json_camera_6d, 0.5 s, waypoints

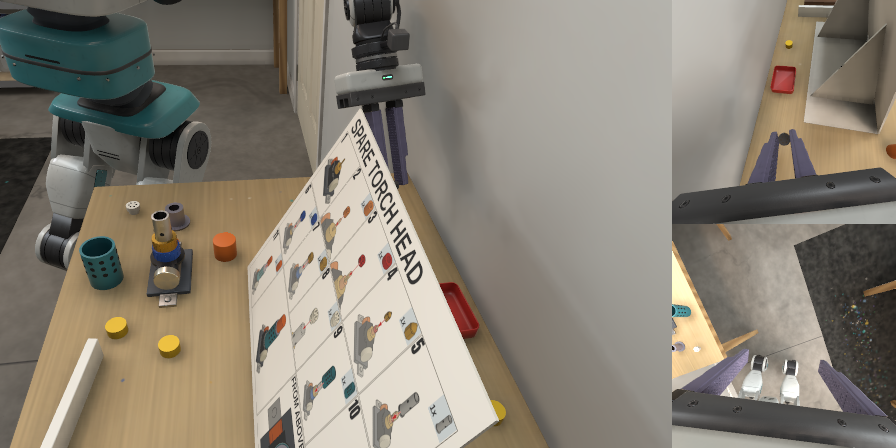R -689 -262 679, -6 77 63, -95 -25 21, 128. L 88 -71 788, 15 96 21, -89 23 -40, 20. Base. Camera 547, 6 -77 -63
{"right": {"position": [-0.689, -0.262, 0.679], "rotation": [-0.318, 0.582, -0.748, -0.946, -0.247, 0.210], "gripper": 0.128}, "left": {"position": [0.088, -0.071, 0.788], "rotation": [0.433, 0.128, -0.892, -0.888, 0.230, -0.398], "gripper": 0.020}, "base": [0.000, 0.000, 0.000]}

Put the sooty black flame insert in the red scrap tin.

{"right": {"position": [-0.689, -0.262, 0.679], "rotation": [-0.318, 0.582, -0.748, -0.946, -0.248, 0.210], "gripper": 0.128}, "left": {"position": [0.149, 0.028, 0.674], "rotation": [0.396, 0.124, -0.910, -0.905, 0.220, -0.364], "gripper": 0.000}, "base": [0.000, 0.000, 0.000]}
